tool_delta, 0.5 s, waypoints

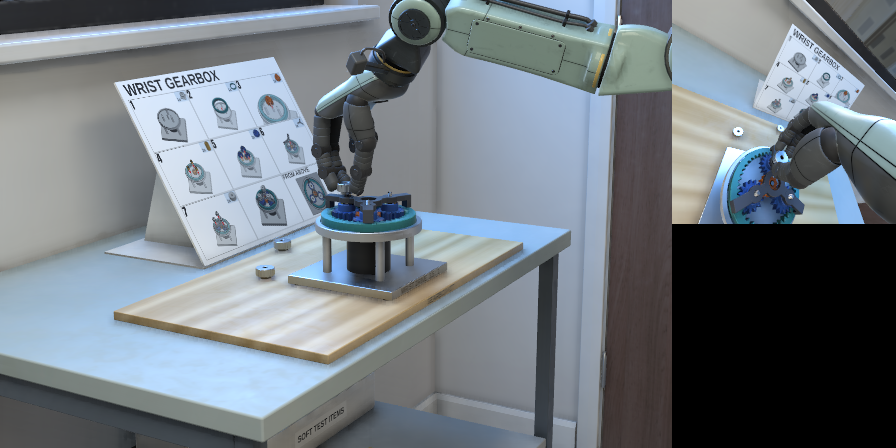R 10 304 1487, -1 100 2, -63 -2 78, 17, tips 19 37 149, 30 73 150, 8 73 150, -14 52 67. Camera 451, 0 24 97, 100 2 0

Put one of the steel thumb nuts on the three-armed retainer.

R501501501500498584485t502514497i499494498m500494498r500500500
